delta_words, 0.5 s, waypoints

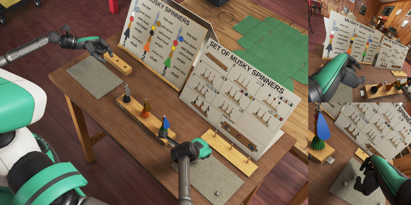R 155 1134 605, -1 100 1, 67 0 75, 10, tips 17 29 106, 18 65 108, 6 43 74, -10 40 66, -22 39 60. L -189 1003 993, 68 50 -54, -62 0 -78, 14, tips 15 -27 124, 15 -68 126, 6 -43 74, -10 -40 66, -21 -39 60. Base. Camera 1181, 0 80 60, 100 -1 0

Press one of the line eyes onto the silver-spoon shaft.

R right 3 down 7 near 4 ccw 1 close 1t500500500i500499500m500500500r500500500l501501499 L right 0 close 1t500500500i500501500m500500500r500500500l500500500 B500500500
